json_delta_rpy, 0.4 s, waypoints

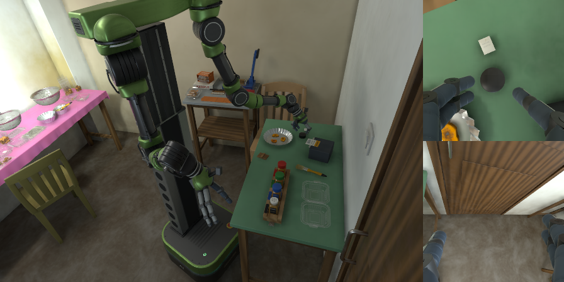R 524 -299 389, 69 -13 -72, 27 -87 41, 126, tips 0 -75 146, 12 74 147, -12 74 147. L 377 656 61, 5 30 -95, 99 -14 1, 52, tips 0 35 146, 12 -34 147, -12 -34 147. Base. Camera 918 -687 1091, -57 56 -61, 76 64 -11

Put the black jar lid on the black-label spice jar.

{"right": {"position": {"x": 0.3, "y": 0.6, "z": 0.0}, "index": {"index_x": 0.0, "index_y": -0.1, "index_z": 0.0}, "middle": {"middle_x": 0.0, "middle_y": -0.1, "middle_z": 0.0}}, "left": {"position": {"x": 4.3, "y": 12.9, "z": -41.8}, "rotation": {"roll": 0.4, "pitch": 0.4, "yaw": 0.0}, "thumb": {"thumb_x": 0.0, "thumb_y": -0.4, "thumb_z": 0.1}, "index": {"index_x": 0.0, "index_y": -0.3, "index_z": 0.0}, "middle": {"middle_x": 0.0, "middle_y": 0.1, "middle_z": 0.1}}, "base": {"forward": 0.0, "left": 0.1, "turn_left": 0.0}}
